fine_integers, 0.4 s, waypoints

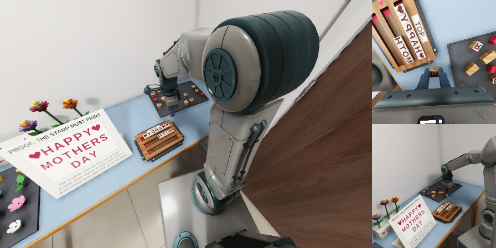R 429 75 79, 0 0 -100, 100 3 0, 23. Camera -4 129 531, 59 -18 -79, -28 -96 0
42902,7457,7916,-21856,-22532,-59,2279

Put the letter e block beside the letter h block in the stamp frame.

34759,15897,7821,-19176,-24807,18,0
